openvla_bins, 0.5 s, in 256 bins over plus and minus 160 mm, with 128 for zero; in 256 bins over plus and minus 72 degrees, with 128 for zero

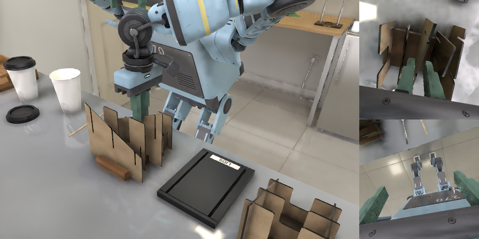R -150 -325 830, -3 85 53, -77 -35 53, 110. L -95 -12 703, -4 86 51, -58 40 -71, 16. Base. Camera 497, 3 -85 -53

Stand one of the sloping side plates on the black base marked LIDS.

128 128 128 128 128 128 255 127 143 137 128 128 128 36 128 128 128
